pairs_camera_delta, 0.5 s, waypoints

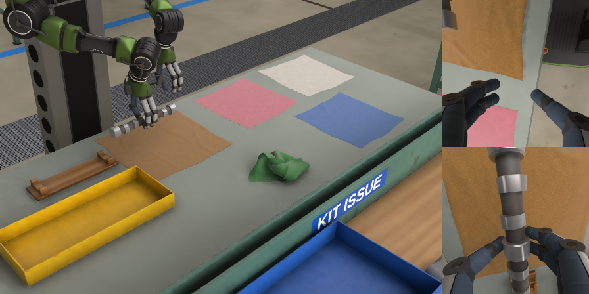R -236 -78 1678, 10 90 43, 68 25 -69, 23, tips 0 -19 144, 12 20 146, -12 20 146. L -172 -204 1856, 17 92 36, -66 -16 73, 44, tips 0 31 146, 12 -30 147, -12 -30 147. Base. Camera 1724, 2 -84 -54

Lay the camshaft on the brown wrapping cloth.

R: position x=+25 y=+3 z=+32 rotation rx=+4.9 ry=-2.1 rz=+3.5 grip=-15 thumb thumb_x=+0 thumb_y=+30 thumb_z=-15 index index_x=+0 index_y=-26 index_z=-10 middle middle_x=+0 middle_y=-26 middle_z=-10 | L: position x=+0 y=+0 z=+0 rotation rx=-0.1 ry=+0.0 rz=+0.1 grip=+1 thumb thumb_x=+0 thumb_y=+0 thumb_z=+0 index index_x=+0 index_y=+0 index_z=+0 middle middle_x=+0 middle_y=+0 middle_z=+0 | base forward=+0 left=+0 turn_left=+0.0
